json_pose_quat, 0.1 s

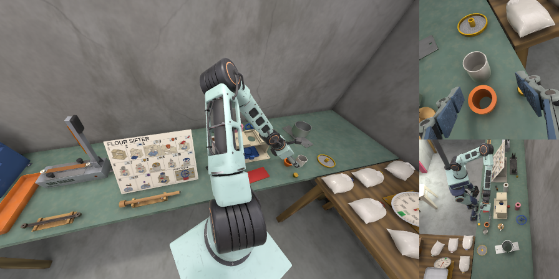R 133 -536 96, -32 -64 -70, -90 44 1, 84. Base. Camera -12 93 727, 59 -36 -73, -52 -85 0
{"arm": {"position": [0.133, -0.536, 0.096], "rotation": [0.331, 0.489, -0.781, 0.202], "gripper": 0.084}, "base": [0.000, 0.000, 0.000]}

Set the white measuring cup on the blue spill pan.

{"arm": {"position": [0.131, -0.562, 0.097], "rotation": [0.350, 0.536, -0.724, 0.258]}}
